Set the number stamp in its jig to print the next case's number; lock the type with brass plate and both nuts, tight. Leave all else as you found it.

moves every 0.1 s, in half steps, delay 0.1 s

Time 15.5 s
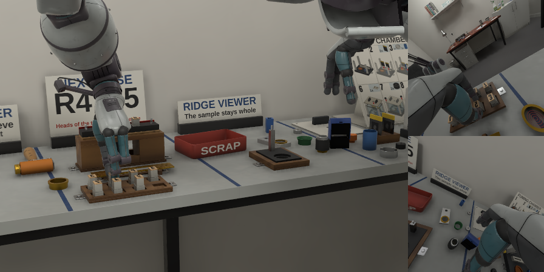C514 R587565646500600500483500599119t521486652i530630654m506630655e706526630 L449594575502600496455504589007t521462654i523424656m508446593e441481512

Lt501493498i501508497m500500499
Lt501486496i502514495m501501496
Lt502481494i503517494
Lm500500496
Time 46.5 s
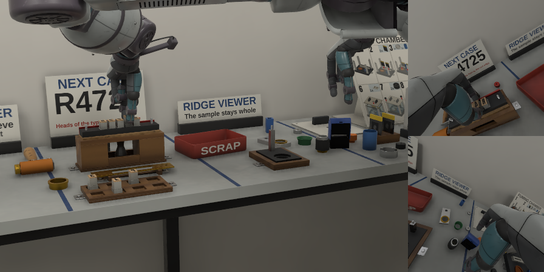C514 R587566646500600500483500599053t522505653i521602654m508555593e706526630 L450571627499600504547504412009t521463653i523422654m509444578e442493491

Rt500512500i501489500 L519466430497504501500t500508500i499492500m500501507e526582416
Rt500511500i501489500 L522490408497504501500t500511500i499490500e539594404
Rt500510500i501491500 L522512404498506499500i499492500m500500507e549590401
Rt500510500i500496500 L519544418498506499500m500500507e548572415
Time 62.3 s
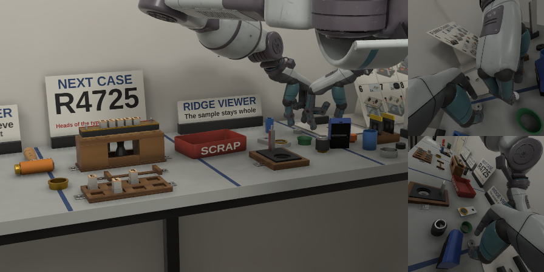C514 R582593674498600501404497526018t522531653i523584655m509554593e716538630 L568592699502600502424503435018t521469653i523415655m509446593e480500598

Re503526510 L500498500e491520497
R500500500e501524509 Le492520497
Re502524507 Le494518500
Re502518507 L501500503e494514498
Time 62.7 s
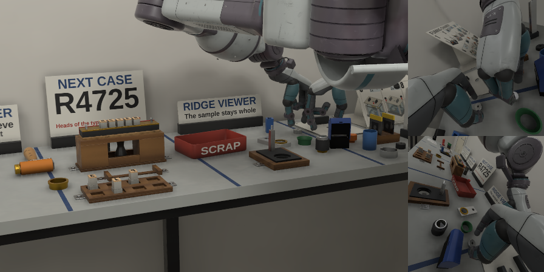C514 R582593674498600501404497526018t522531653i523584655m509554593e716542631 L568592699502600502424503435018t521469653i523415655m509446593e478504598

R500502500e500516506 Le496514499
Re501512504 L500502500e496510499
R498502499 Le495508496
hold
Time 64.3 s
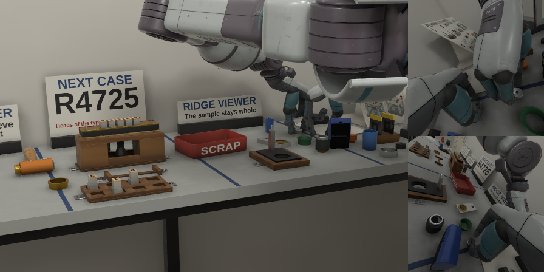C514 R581599677497600503404496526010t522536653i524577655m508554593e715549633 L568599701502600502424503435014t521466654i523418655m509446593e480511600

Rt499504500i500493500 Li501504500
Rt499504500i500493500 L501502504t500495499i500504500
Rt500505500i501493500 Lt500499500i499501500
Rt500505500i501494499 L501502503t500497499i500502499m500500497
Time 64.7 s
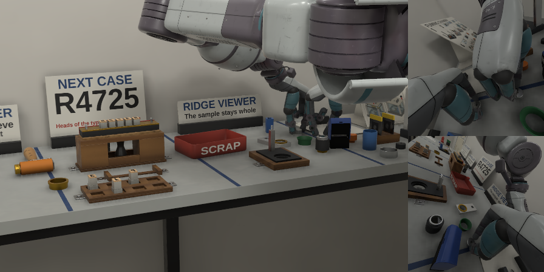C514 R581598677497600503404496526000t521541653i524569656m508554593e715549633 L568599701502600502424503435009t521463653i523421655m509446593e480511600

Ri500498500 Lt501494498i501506498m500500496
R502498501t500499500i499509500 Lt501489497i502510497
R502490501t500494500i498514500 Lm500500496
R503482497498500499500t500490500i498517500 Lm500500496
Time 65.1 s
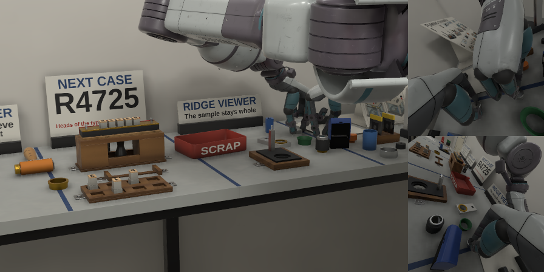C514 R581597677497600503404496526001t521542653i524573656m508554593e715549633 L569599702502600502424503435007t521462653i524422654m509446589e480511600

R506484489t500489500i499512499 Li501510498m500500496
R506486483498500499500 Lm500500496
R507490481496500499500 Li501510497m500500496
R504494489
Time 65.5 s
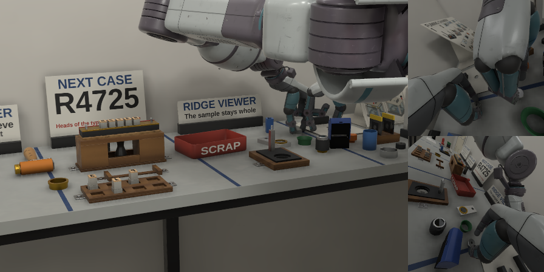C514 R582594674497600501404497526017t521532653i523584655m509554593e716547632 L569599702502600502424503435007t521462653i524422655m509445584e480511600

R501498496 Lm500500496
hold
hold
Lm500499498
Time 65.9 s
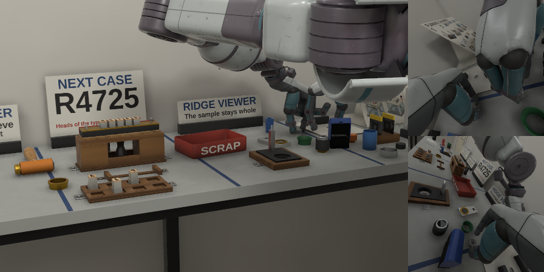C514 R582594673498600500404498527018t521531653i523585655m509554593e716547632 L569599702502600502424503435008t521462653i524422654m509445579e480511600

hold
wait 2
Re504488501
Re504468506
Re507452509
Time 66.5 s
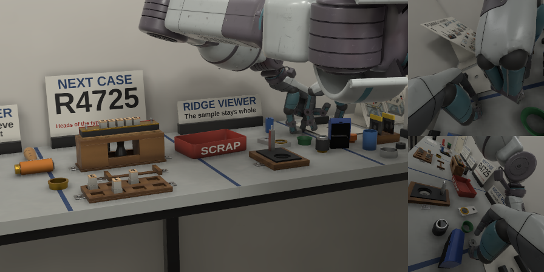C514 R582594673498600500404498526018t521531653i523585655m509554593e717544633 L569599702502600502424503435008t521462653i524422654m509444578e480510600

Re505446510
Re503448510
R499498502e503444510
Re501444509
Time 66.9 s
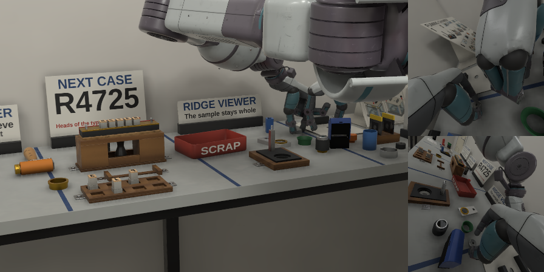C514 R582594673498600500404498526018t521531653i523585655m509554593e717532635 L569599702502600502424503435008t521462653i524422654m509444578e480510600

Re499442508
Re495446507
Re496448505
Re494462504
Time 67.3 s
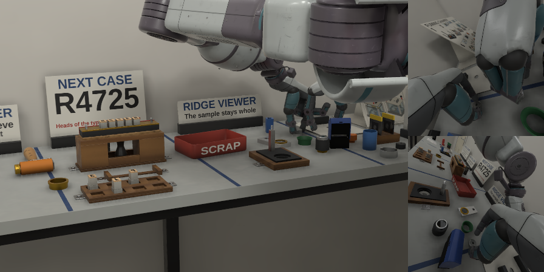C514 R582594673498600500404498526018t521531653i523585655m509554593e717520637 L569599702502600502424503435008t521462653i524422654m509444578e480510600

R502500501
hold
hold
hold
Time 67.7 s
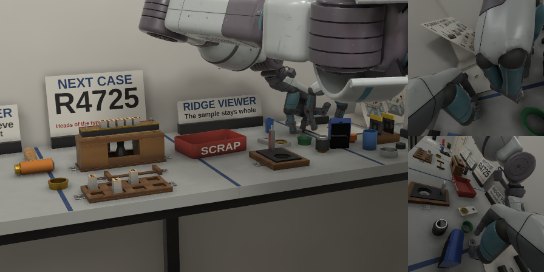C514 R583594673498600500404498526018t521531653i523585655m509554593e717518637 L569599702502600502424503435008t521462653i524422654m509444578e480510600

R494514506
R489524513
R491528512
R495522507501500503500
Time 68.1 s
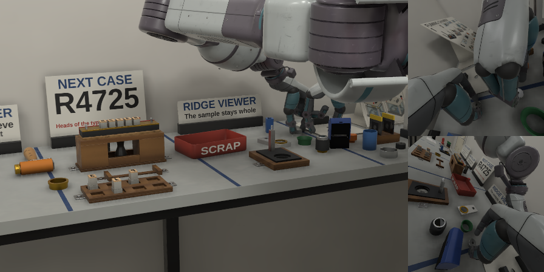C514 R581598675498600500403498526018t521531653i523585655m509554593e714521638 L569599702502600502424503435008t521462653i524422654m509444578e480510600

R499520502
R500518500t500503500i499499500e497502501
R500514500t500506500i500496500
hold
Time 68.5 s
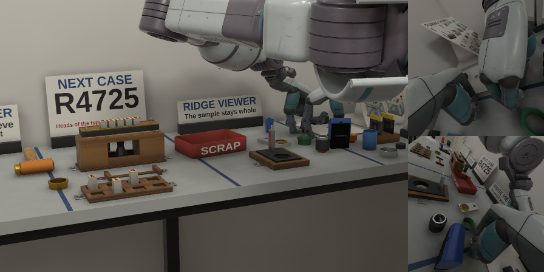C514 R581601675497600500404497526016t521533653i523584655m509554593e714522638 L569599702502600502424503435008t521462653i524422654m509444578e480511600

Rt500505500i500496500
Rt500505500i500496500 Lt502490498
Rt500505500i500496500
Rt500505500i501496500
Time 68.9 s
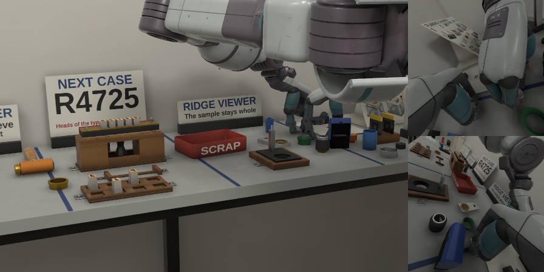C514 R581601675497600500404497526010t521537654i523579655m509554593e714522638 L569599702502600502424503435008t521462653i524422654m509444578e480511600

Rt500504499i500497499
Rt501508497i501494498m500500497
Rt501512496i501489497m500499496
Ri502489497
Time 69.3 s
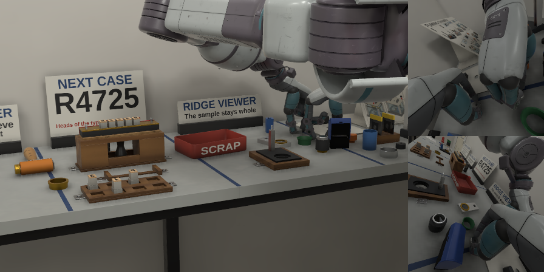C514 R581601675497600500404497526008t522539653i523578655m509554590e714522638 L569599702502600502424503435008t521462653i524422654m509444578e480511600

Rm500500496
Rm500500496
R500500500m500500496 L500498500
R500488500m500500496 L500478500
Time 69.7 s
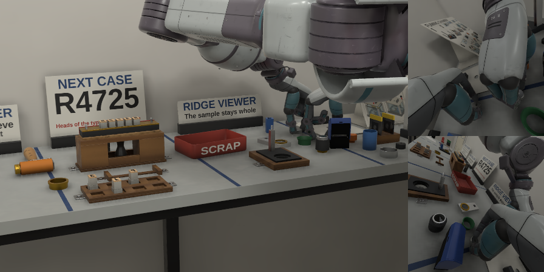C514 R581601675497600500404497526007t521539653i524578655m509554586e714522638 L569599702502600502424503435008t521462653i524422654m509444578e480510600

R500470500 L500452500
R500452500m500500496 L500422500
R499440497 L501404498
R499434497m500501497e500466500 L500394500
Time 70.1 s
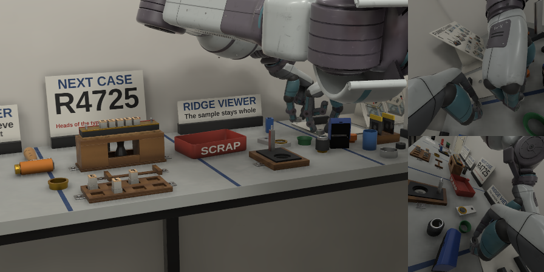C514 R581592675497600501404497526007t521539653i524578655m509554581e715518638 L568584702502600502424503435008t521462653i524422654m509444578e478503598

R501432498e503460499 L495396496498496499500
R500428500 L476410483498484499500
R499426497 L455428467500472500500
R489426494500498500500t502511497m500501499 L432456452500460500500e454444428
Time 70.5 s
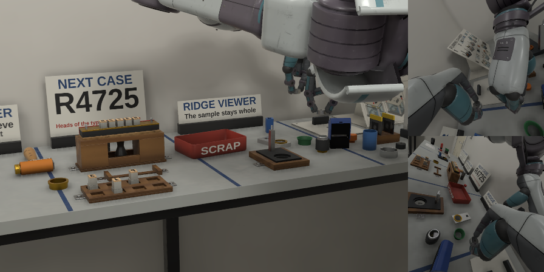C514 R581577675497600501404497526007t521539653i524578655m509555580e716511637 L563565698502600502432503427008t521462653i524422654m509444578e474490591

R478432490 L419482441500452500500e450456420
R464446489499496497500 L414500437500448500500e450466416
R454458486 L414500437500446500500t502489497i501509498e455472418
R445472482500494500500 L414500439498446499500e458484421
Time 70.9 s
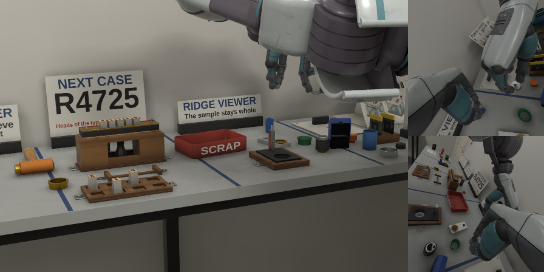C514 R574565673498600500403498524008t522539653i524578655m509556579e711505639 L545562686502600503464503407008t521462653i524422654m509444578e463482573

R435482479500492500500 L414500437497446501500e458502423
R430490477500494500500 L414500437499446502500
R428498476502494501500t500507498e436490517 L414500439499446502500
R430502475502494501500t499503500i500498500e437492516 L414500437497446501500
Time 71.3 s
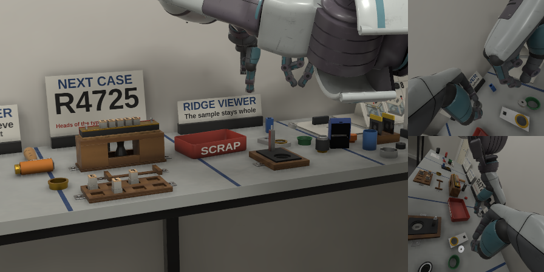C514 R559562669497600500402497519000t523549650i525568652m509556579e698503644 L526562673501600504504504400008t521461653i523422655m509444578e453484557

R430500475500494500500t498491503i498509503m500498514e438494514 L414500437497446501500
R430500477499492502500t499494503i499505503e436502513 L414502437497446501500
R430498477499492502500t499498502i499502502e436502511 L415498440499446502500
R434502476500494500500t500503501e435498509 L417502440497448503500
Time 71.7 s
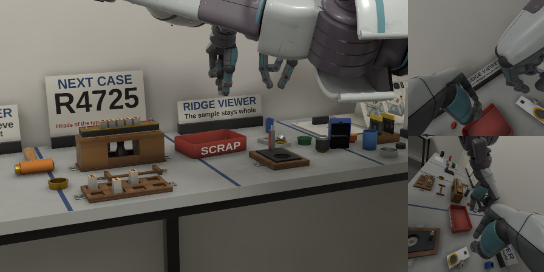C514 R544562664497600500401497514000t521544653i524574655m509554592e684503647 L507562660500600504543503410008t521461653i523422655m509444578e447488543

R457498484502496501500t500505500i500495500e460500505 L446500461497466503500
Rt500505500i501495500e487502502
R504504501t500505500i501495500
Ri501495500
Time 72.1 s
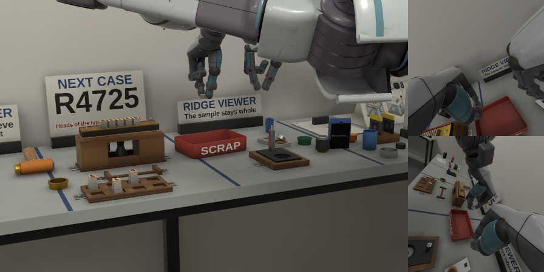C514 R538562662497600501401497512000t521550653i525569655m509554593e679502648 L500562655499600503556503417008t521461653i523422655m509444578e446489539

Rt500504499i500495499m500500499 L500500500
Rt501509497i502489497m500500496
Rt501507498i501493498
Rt501504499i501495499m500500496
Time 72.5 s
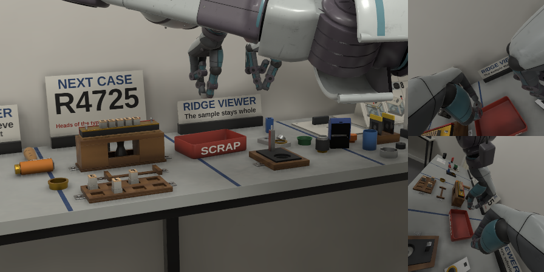C514 R538562662497600501401497512000t521551653i525566655m509554590e679503648 L500562655499600503556503417008t521461653i523422655m509444578e446489539

Rt500504499m500500496
Rt500503499i500497499
Rt500502499i500498499m500500499
Rt500501499i500499500m500500503
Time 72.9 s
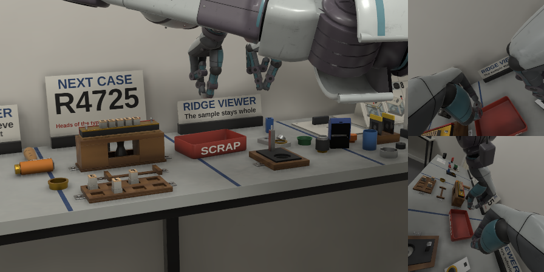C514 R538562662497600501401497512000t521549654i525565655m509554586e679502648 L500562655498600503556503417008t521461653i523422655m509444578e446489539

Rt500502499i500501500m500500505
Rm500500505
Rt500504499i501500500
Rt500503499i500502500
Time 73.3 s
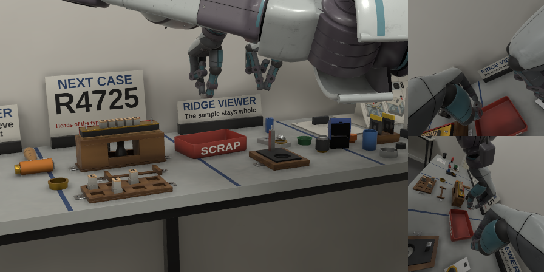C514 R538562662497600501401497512000t521547654i526563655m509554592e679502648 L500562655499600503556503417008t521461653i523422655m509444578e446489539

Rm500500501
hold
hold
Rt500504499
hold
hold
hold
Rt500503499
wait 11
Ri500503501
hold
hold
Rt500505498i500498499m500500498
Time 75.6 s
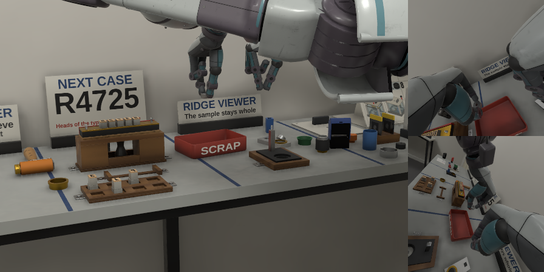C514 R538562662497600501401497512000t521548653i526566656m509554592e679502648 L500562655499600503556503417008t521461653i523422655m509444578e446489539

R500500500500502500500t501506498i501495498m500500497 L498500499
R505506504497508501500t500500499i500501500m500500498 L492500493500494500500
R512514509494518500500t500489500i498515501m500500501 L483498488500488500500
R521522514489528500500t500482500i497523501m500500503 L476498483500484500500
